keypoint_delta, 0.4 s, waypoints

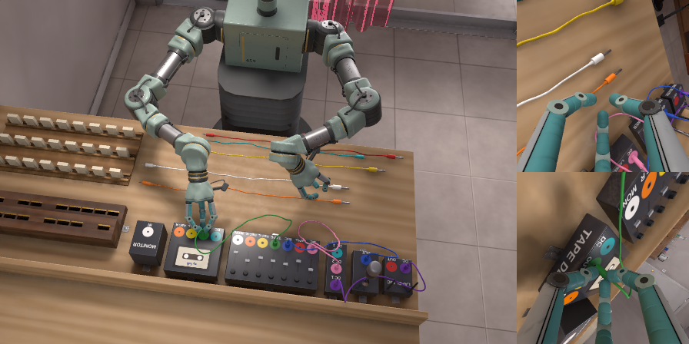R -154 1429 615, 7 65 -76, 3 -76 -65, 11, tips 0 -16 146, 10 9 144, -8 8 144. L 214 1430 752, 53 85 -7, 84 -53 -11, 23, tips 0 20 147, 17 -10 146, -17 -10 146. Base. Camera 1511, 1 87 50, 100 -1 0

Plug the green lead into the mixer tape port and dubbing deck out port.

R500513498499496497498513510t500500500i490493495m511492493 L499501498504498500496503501t500502499i500501500m500501500 B500501501
